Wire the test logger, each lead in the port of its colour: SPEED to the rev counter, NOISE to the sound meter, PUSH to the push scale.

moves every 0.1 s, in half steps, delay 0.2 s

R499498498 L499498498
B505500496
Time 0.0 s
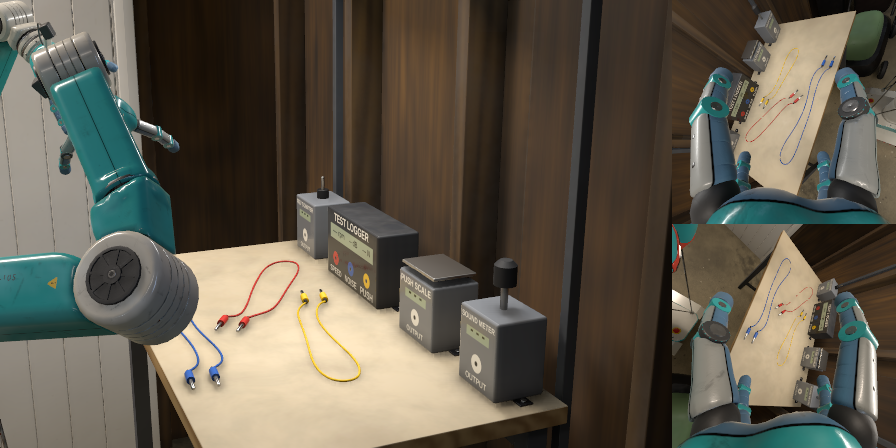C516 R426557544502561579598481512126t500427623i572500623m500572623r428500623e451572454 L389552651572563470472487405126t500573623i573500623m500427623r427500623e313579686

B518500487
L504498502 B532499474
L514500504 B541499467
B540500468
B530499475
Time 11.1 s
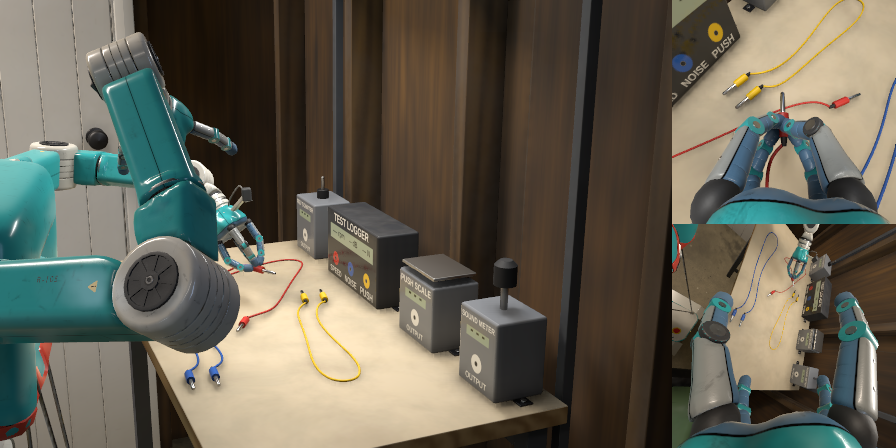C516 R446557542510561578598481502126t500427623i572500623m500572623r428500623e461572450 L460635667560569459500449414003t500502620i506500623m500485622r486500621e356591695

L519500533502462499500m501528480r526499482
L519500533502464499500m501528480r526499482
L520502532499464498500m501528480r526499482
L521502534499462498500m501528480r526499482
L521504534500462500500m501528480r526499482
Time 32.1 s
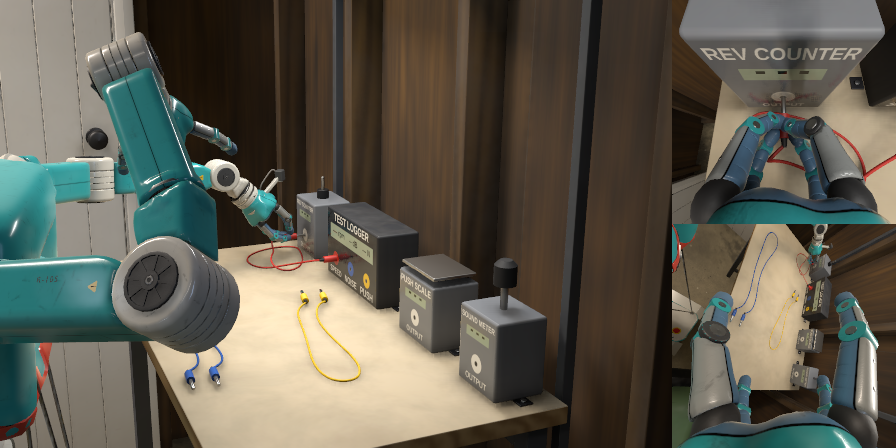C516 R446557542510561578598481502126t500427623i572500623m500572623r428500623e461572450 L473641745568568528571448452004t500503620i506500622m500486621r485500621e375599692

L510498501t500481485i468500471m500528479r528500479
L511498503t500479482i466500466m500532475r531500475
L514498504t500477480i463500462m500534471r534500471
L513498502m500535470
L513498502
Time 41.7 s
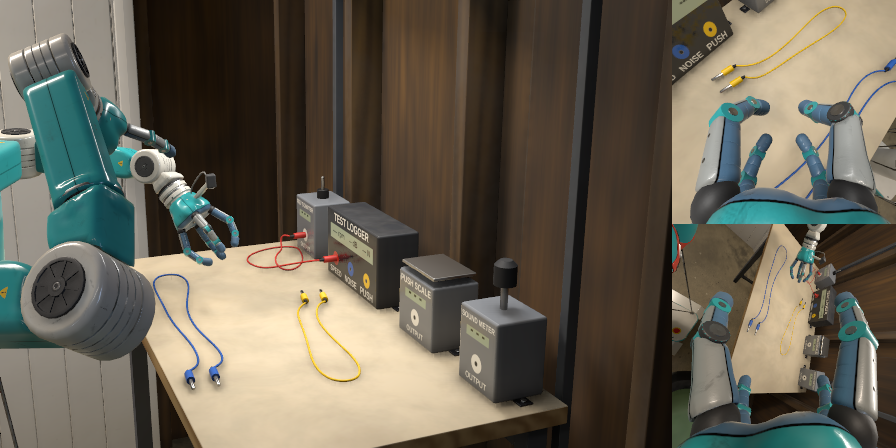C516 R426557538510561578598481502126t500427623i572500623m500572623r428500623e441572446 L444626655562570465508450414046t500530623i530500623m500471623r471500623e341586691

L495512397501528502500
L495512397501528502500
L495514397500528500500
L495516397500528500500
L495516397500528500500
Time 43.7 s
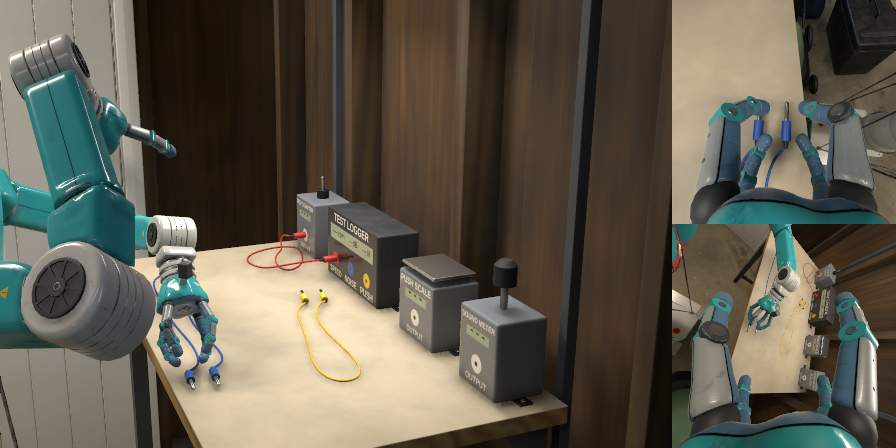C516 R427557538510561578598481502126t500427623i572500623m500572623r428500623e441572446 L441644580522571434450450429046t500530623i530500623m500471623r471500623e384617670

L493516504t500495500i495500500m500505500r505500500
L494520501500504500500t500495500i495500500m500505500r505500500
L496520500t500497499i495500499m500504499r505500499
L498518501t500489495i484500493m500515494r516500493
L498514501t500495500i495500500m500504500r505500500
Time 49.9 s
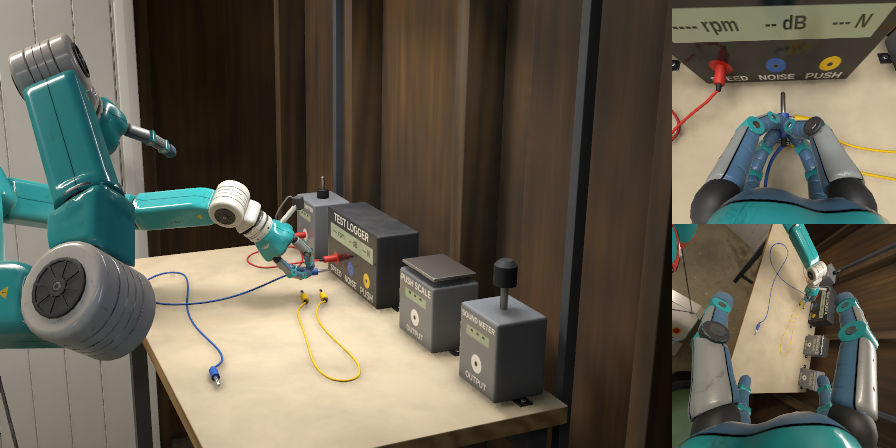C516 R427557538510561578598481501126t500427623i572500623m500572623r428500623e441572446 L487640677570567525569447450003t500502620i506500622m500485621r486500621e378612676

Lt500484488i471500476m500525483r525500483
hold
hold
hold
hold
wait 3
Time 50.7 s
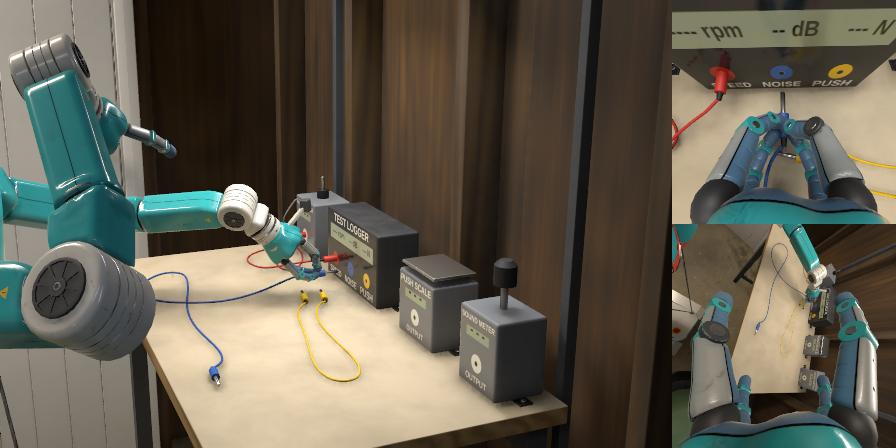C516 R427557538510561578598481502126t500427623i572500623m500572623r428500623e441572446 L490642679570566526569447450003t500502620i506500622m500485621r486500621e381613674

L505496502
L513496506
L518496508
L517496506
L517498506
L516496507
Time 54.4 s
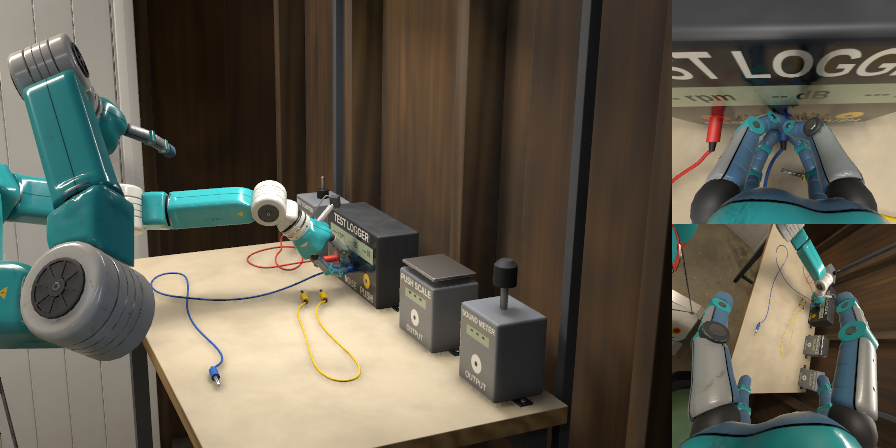C516 R426557538510561578598481502126t500427623i572500623m500572623r428500623e441572446 L504641685569567527569447451003t500501619i506500622m500484621r487500621e395608665

L499500498
L496500498500500500500
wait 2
L496500498500500500500t500479481m500534471r533500471
Lt500487489i472500475m500528481r526500481
Lt500505499i494500493m500511495r509500495
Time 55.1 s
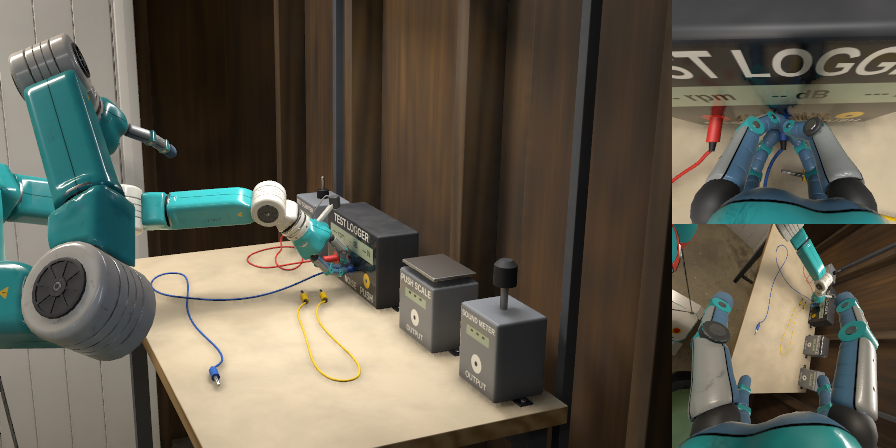C516 R427557538510561578598481502126t500427623i572500623m500572623r428500623e441572446 L504641685570566527569447450003t500501619i506500622m500484621r487500621e395608665

Lt500518503i512500500m500497501r494500501
Lt500519504i514500501m500494502r492500502
L499500498m500494502r491500502
Lm500495502r493500502
Lt500505502i506500502m500498501r498500501
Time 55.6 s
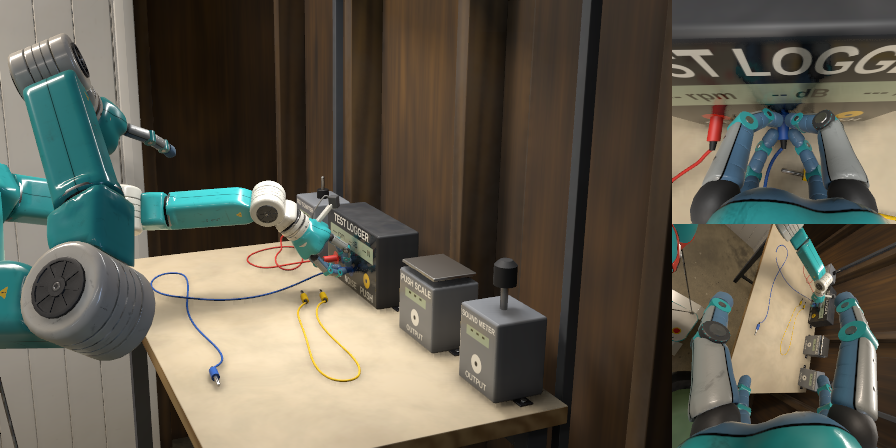C516 R426557538510561578598481502126t500427623i572500623m500572623r428500623e441572446 L504641685570566527569447450014t500511621i510500621m500483622r485500621e394608665

Lt500506502i506500502m500501500r501500500
Li507500502
Lt500507502
L498496501i507500503
L496494500t500507503i508500503
L493492499t500506503
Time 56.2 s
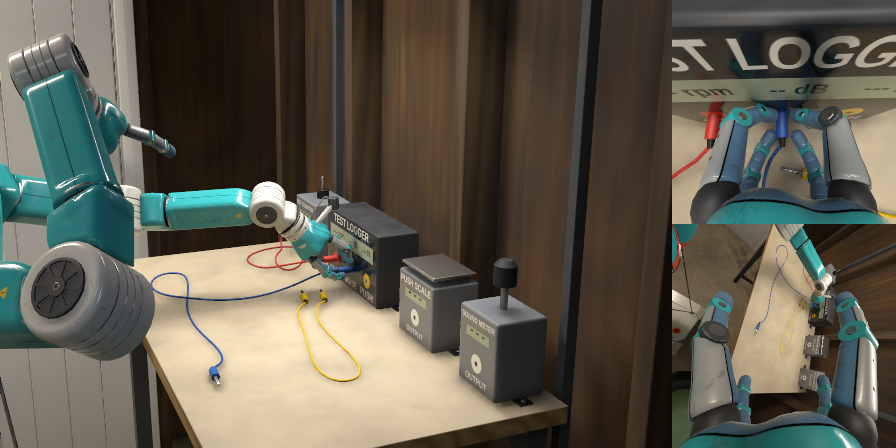C516 R426557538510561578598481502126t500427623i572500623m500572623r428500623e441572446 L503642684570567527569448451026t500519622i518500622m500479623r479500623e394609665

L492492498t500505502
hold
L496496500t500501500i498500499
Lt500497499i496500499
Lt500496499
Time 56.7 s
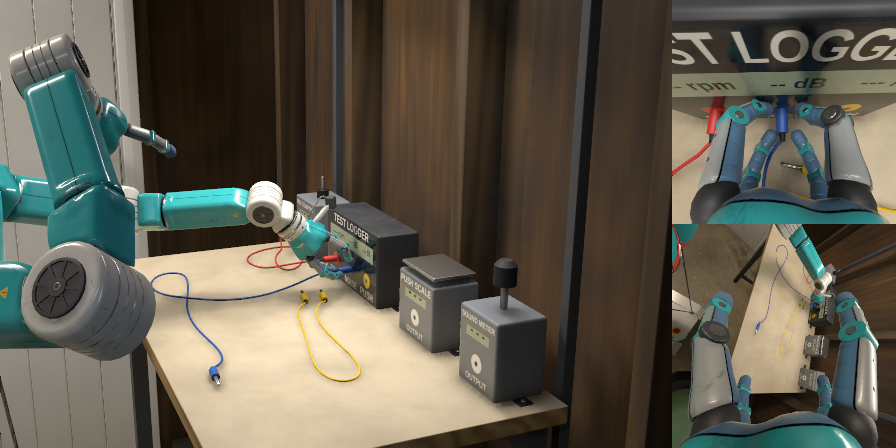C516 R427557538510561578598481502126t500427623i572500623m500572623r428500623e441572446 L502641684570567527569447450032t500525625i525500625m500479623r479500623e393609667

L497494499i498500499
L490484494t500498499
L479472484500502500500t500503499i503500499m500496500r496500500
L464464465500508500500t500508500i508500500m500491500r491500500
L453460449500516500500t500508500i508500500
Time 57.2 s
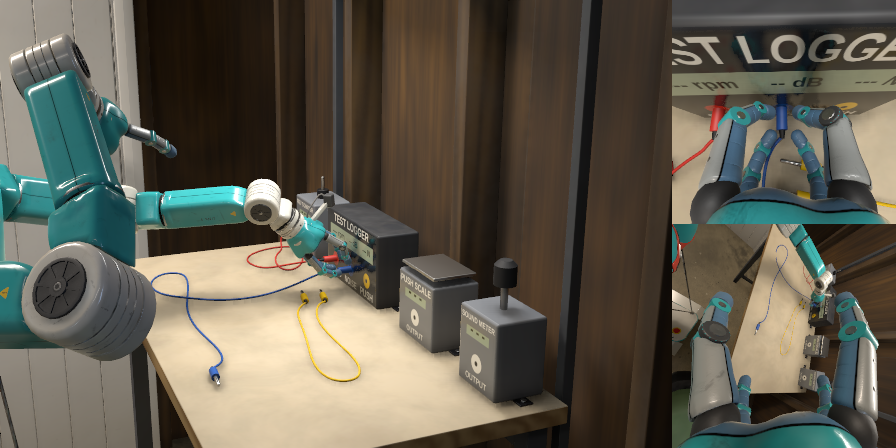C516 R427557538510561578598482502126t500427623i572500623m500572623r428500623e441572446 L501639683570567527569447450028t500521623i521500623m500479623r479500623e392609668

L449464435500526500500
L449470426498534501500
L449478423498536501500
L453484425498538501500
L458488425498538501500
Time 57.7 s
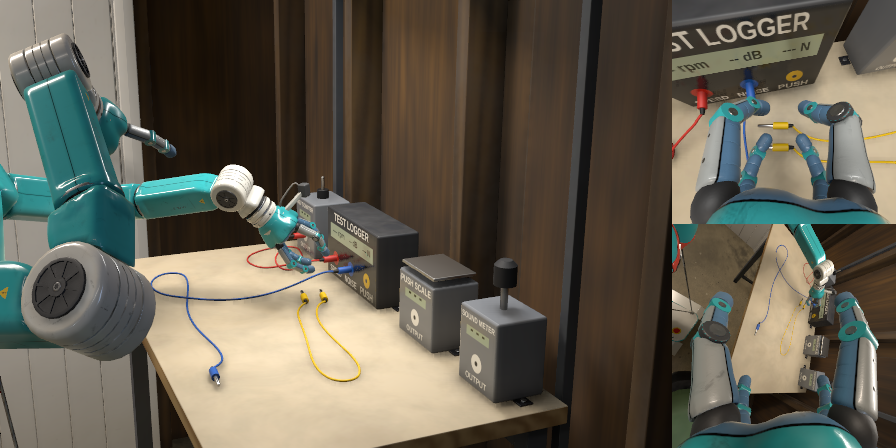C516 R427557538510561578598481502126t500427623i572500623m500572623r428500623e441572446 L488631666574567511557448436045t500530623i529500623m500471623r470500623e381608676

L459490427498538501500
L459492427499538503500
L461494428501538502500
L464496428500538500500
L464498428498538501500
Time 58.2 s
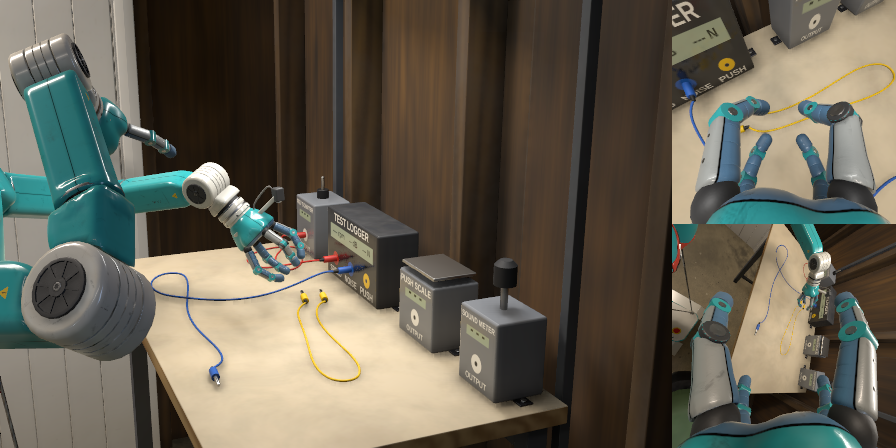C516 R427557538510561578598481502126t500427623i572500623m500572623r428500623e441572446 L476629644572568484532448420046t500530623i530500623m500470623r470500623e374607680

L462500429499538503500
L464502428501538502500
L466502427500538500500
L466504427500538500500
L467506429501538502500
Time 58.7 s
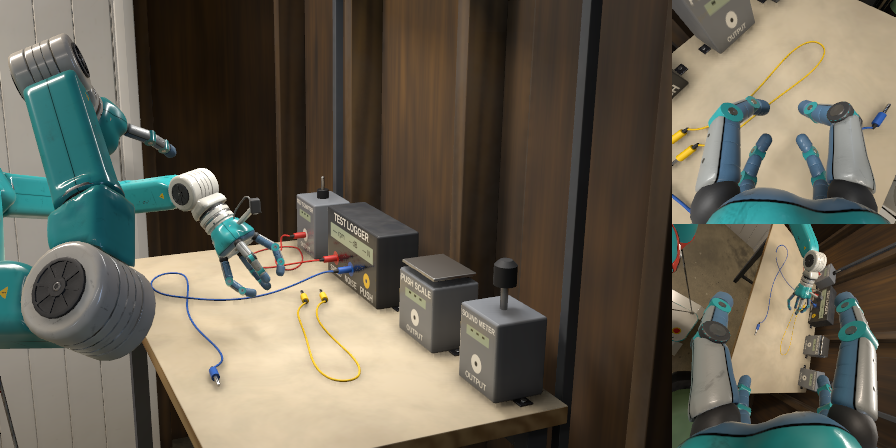C516 R427557538510561578598481502126t500427623i572500623m500572623r428500623e441572446 L467630624561569461502449414046t500530623i530500623m500470623r470500623e373607681

L467508429501538502500
L467510426501538502500
L467514426501536502500
L469518425500536500500
L470520427500538500500
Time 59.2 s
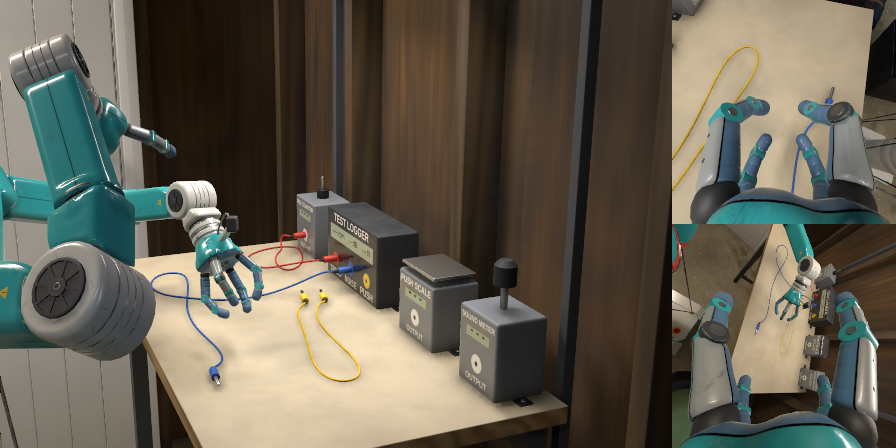C516 R427557538510561578598481502126t500427623i572500623m500572623r428500623e441572446 L458633603542570443472450418046t500530623i530500623m500470623r470500623e378610677

L475526431501534502500
L478532437501526502500
L483530454500516500500
L492524474
L497514490
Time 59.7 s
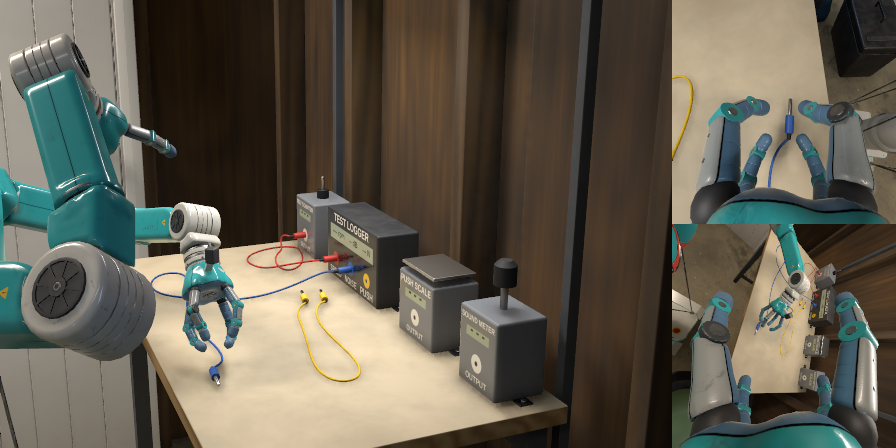C516 R427557538510561578598481502126t500427623i572500623m500572623r428500623e441572446 L450641584523571433450450429046t500530623i530500623m500470623r470500623e386616669

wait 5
L500498500
hold
hold
L498504501500502500500t500496500i496500500m500505500r504500500
L497510502500504500500t500495500i495500500m500506500r505500500
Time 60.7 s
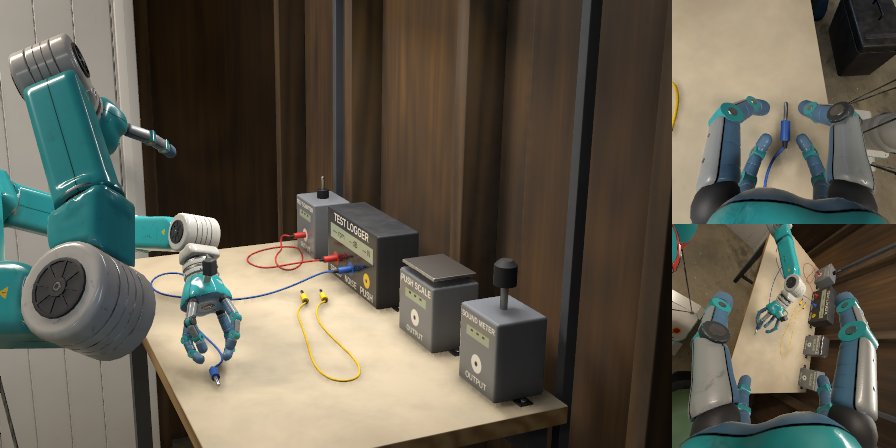C516 R427557538510561578598481502126t500427623i572500623m500572623r428500623e441572446 L450644583522571433449450430046t500530623i530500623m500470623r470500623e387618667

L497518502500504500500t500495500i495500500r505500500
L497520502502504499500t500495500i495500500m500505500r505500500
L498520501t500496499i495500498m500506498r505500498
L498518501t500489496i484500494m500517493r516500494
L498512501t500495500i496500500m500505500r504500500
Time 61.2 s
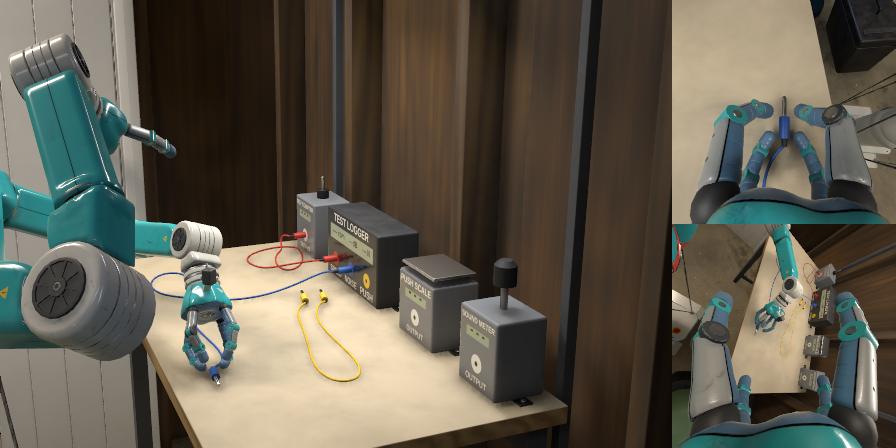C516 R427557538510561578598481502126t500427623i572500623m500572623r428500623e441572446 L450649583520571433447450431033t500523623i524500623m500477623r476500623e386620667

L499508498i499500502r501500502
L499506498t500500502i501500503m500494503r494500503
L497506499t500497501i498500501r496500501
Lt500496500i496500500
L498504501500500500500t500495500i495500500
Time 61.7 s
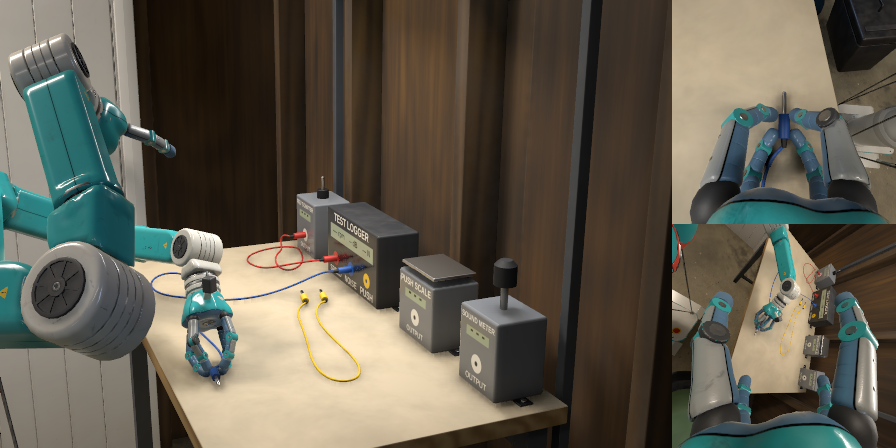C516 R426557538510561578598481502126t500427623i572500623m500572623r428500623e441572446 L450652583521571433447450431021t500517623i518500623m500482623r482500622e385621666

Lt500495500i495500500
Lt500495500i495500500m500497501
Lt500495500i495500500
Lt500495500i495500500
Lt500495500i495500500
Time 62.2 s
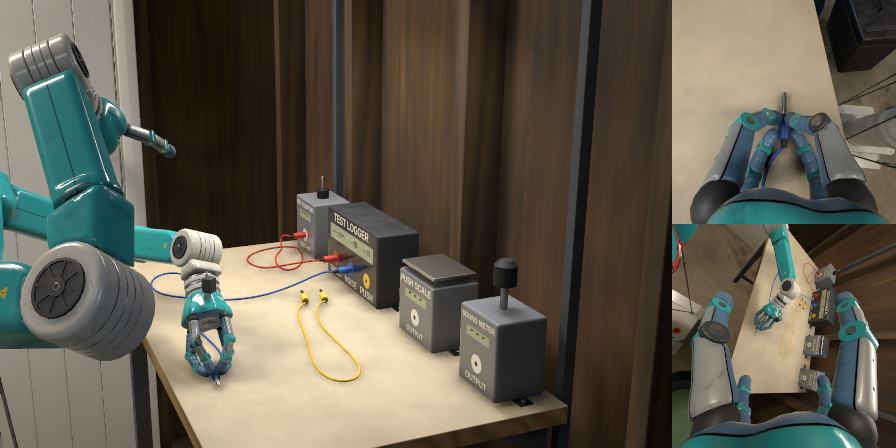C516 R426557538510561578598481502126t500427623i572500623m500572623r428500623e441572446 L450652583521571432447450432014t500510623i511500623m500482622r482500622e385621666

Lt500495500i494500500
Lt500497499i494500498m500501500r500500501
Lt500486490i479500485m500518491r517500492
Lt500487491i481500487m500516492r515500493
Lt500487492i482500488m500516493
Lt500487492i481500488m500516492r514500493
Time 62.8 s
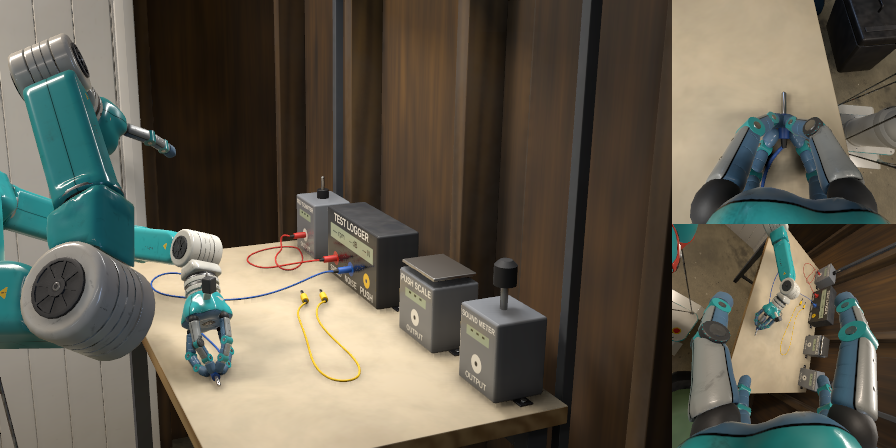C516 R426557538510561578598481502126t500427623i572500623m500572623r428500623e441572446 L450652583521571432447450432007t500505623i506500623m500485622r484500621e385622666

Lt500486491i480500486m500517491r515500492
Lt500485490i479500485m500518490r517500491
L498500501t500484490i478500484m500519489r518500490
L498496501i477500483m500520488
L497488499t500483489i476500482m500521487r519500489
L497478499t500483488i475500481m500522486r520500488
L498472501t500482487i474500480m500523485r521500487
L500472500i473500479m500524485r522500486
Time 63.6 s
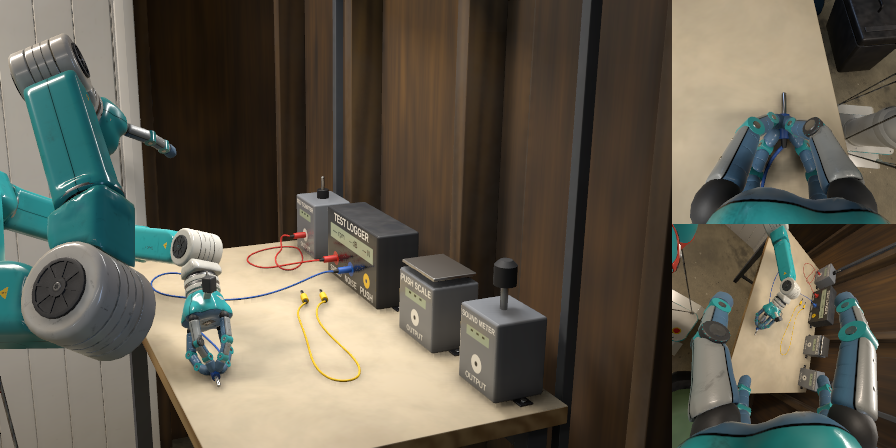C516 R427557538510561578598481502126t500427623i572500623m500572623r428500623e441572446 L450651583521571433447450431005t500504622i506500623m500485622r485500621e385621666

L500480500t500481487i472500478m500525484r523500486
Lt500481486i471500477m500526483r524500485
Lt500480485i470500475m500527482r525500483
Lm500527481
L497496499
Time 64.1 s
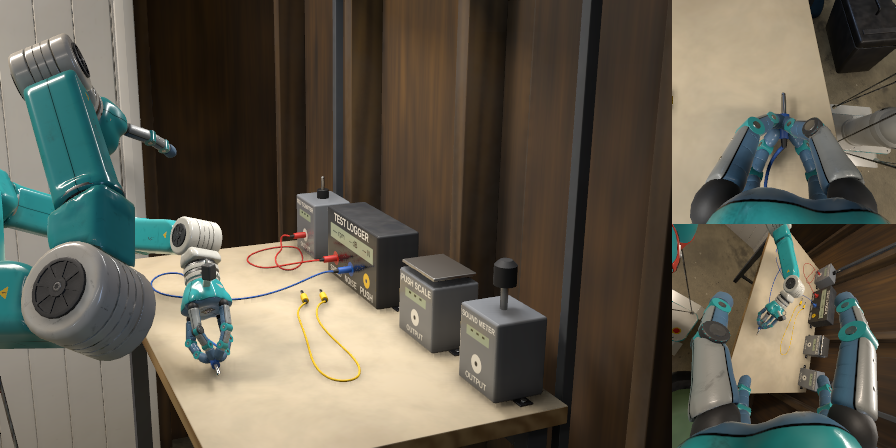C516 R427557538510561578598481502126t500427623i572500623m500572623r428500623e441572446 L450646583521571433447450431004t500503622i506500623m500486622r485500621e386619667

L497486499
L500474500
L500458500
L497446499
L497442499
L500446500
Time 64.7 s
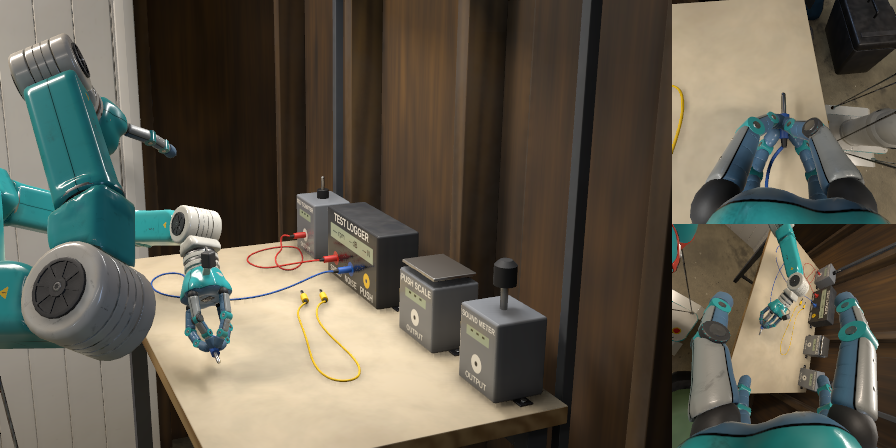C516 R427557538510561578598481502126t500427623i572500623m500572623r428500623e441572446 L450640583521571433447450431004t500503622i506500623m500486622r485500621e387616668

L500458500
L497470499
L497484499
hold
hold
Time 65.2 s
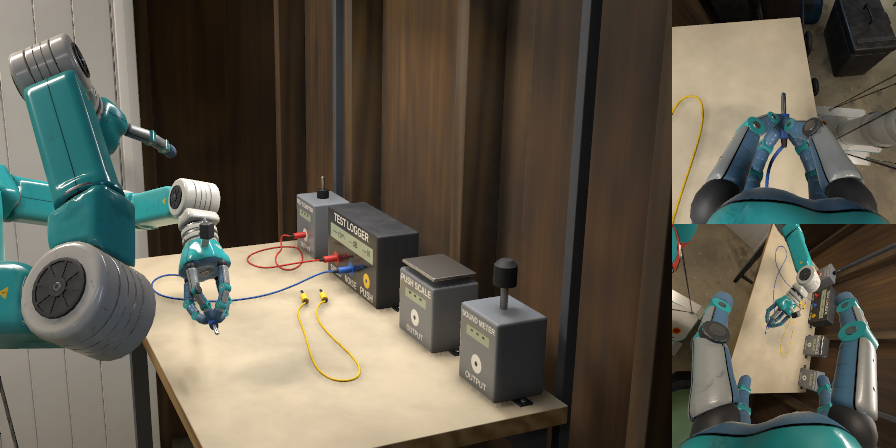C516 R427557538510561578598481502126t500427623i572500623m500572623r428500623e441572446 L450629583521571433447450431004t500503622i506500623m500486622r485500621e390610668

B500500499
B501500493
B503500480
L499496498 B505500464
B506498451
R501498497 L501498497 B507497442
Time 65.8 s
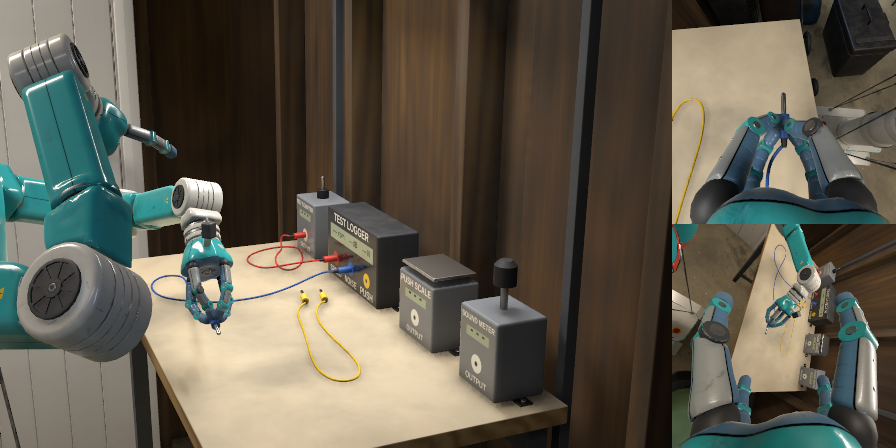C516 R427557536512561578598482499126t500427623i572500623m500572623r428500623e440572444 L451629581519571432445450433004t500503622i506500623m500486622r485500621e394610668

B509495436
R499498498 B510493435
B510490438
B509487444
B509485448
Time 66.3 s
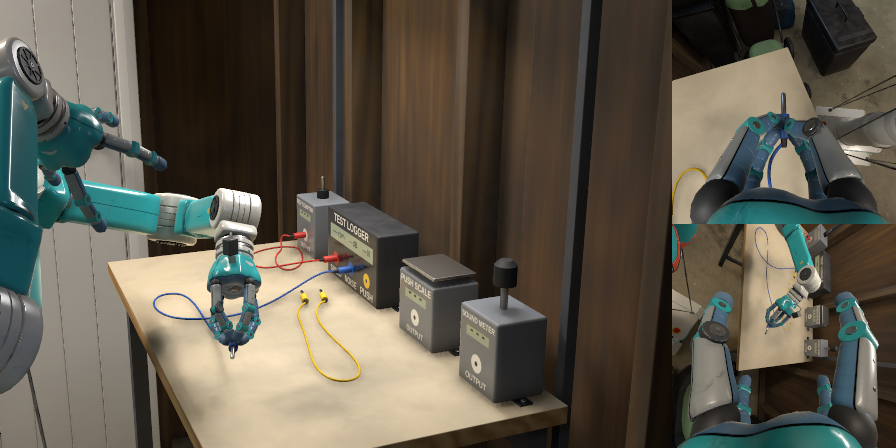C516 R427557521529561574596481478126t500427623i572500623m500572623r428500623e417572426 L461629560504571430432450446004t500503622i506500623m500486622r485500621e427610655

B510483454
B509481464
B507479481
B505478491
hold
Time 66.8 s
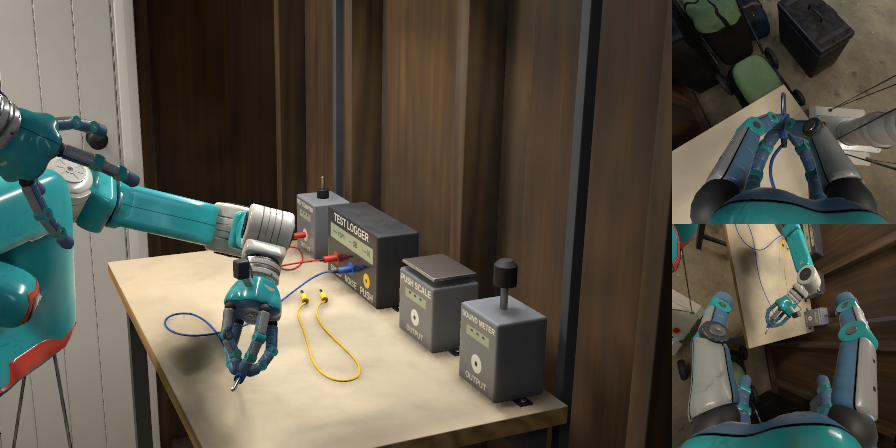C516 R425557503546561564587482455126t500427623i572500623m500572623r428500623e395572416 L467629533486571431421450465004t500503622i506500623m500486622r485500621e455610636

hold
L499498503
hold
hold
hold
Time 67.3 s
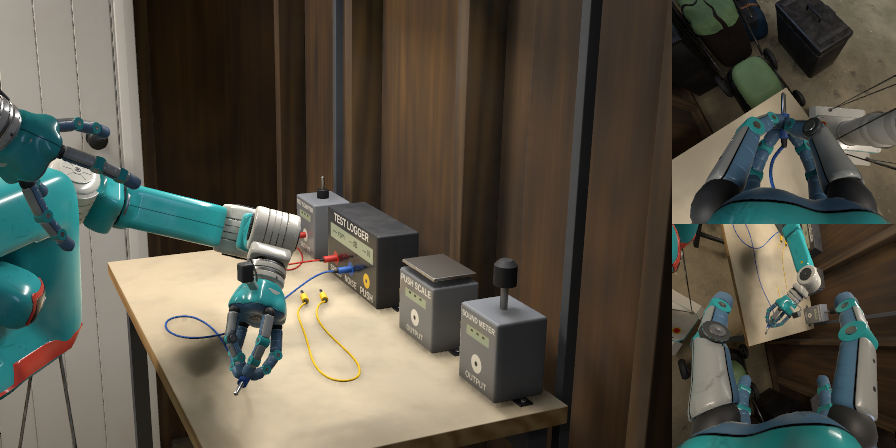C516 R426557503547561563587482454126t500427623i572500623m500572623r428500623e394572415 L468629531485571431420450466004t500503622i506500623m500486622r485500621e457610635

hold
hold
hold
L501488502500494500500 B500500500
L504480502500488500500r525499482
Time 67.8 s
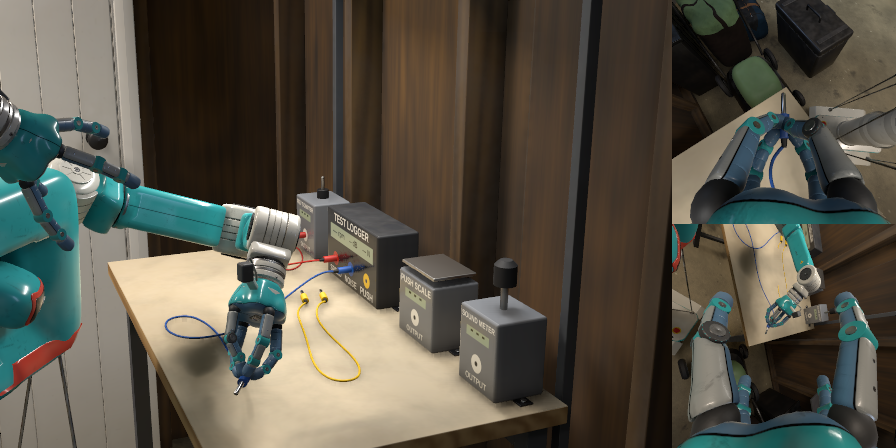C516 R426557503547561563587481454126t500427623i572500623m500572623r428500623e394572415 L468629531485571431420450466004t500503622i506500623m500486622r485500621e457610635

L506476506499480498500r525499482
L515478510498472501500m501527481r525499482
L521484513498466501500m501527481r525499482
L526488513499464498500m501527481r525499482
L528490514499462498500m501527481r525499482
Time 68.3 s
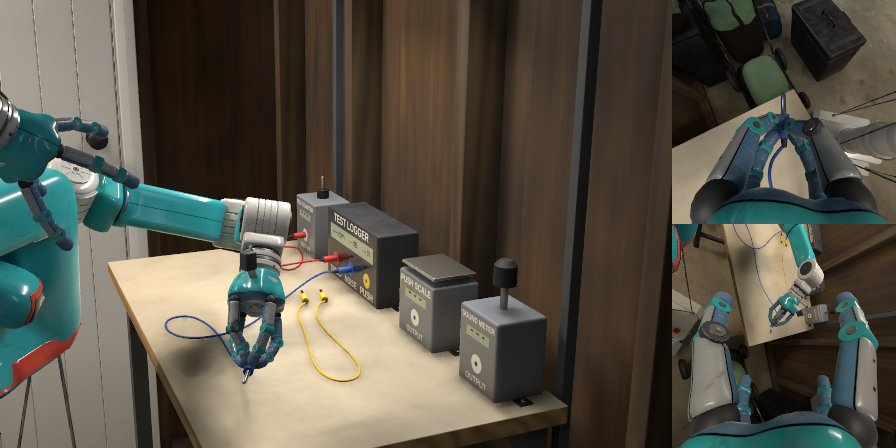C516 R425557503547561563587481454126t500427623i572500623m500572623r428500623e394572415 L470625533496570429426450455004t500503622i506500623m500486622r485500621e457608637

L529494515498462501500m501527481r525499482
L529496515498462501500m501527481r525499482
L530498517499462498500m501527481r525499482
L530500517499462498500m501527481r525499482
L530502517499462498500m501527481r525499482
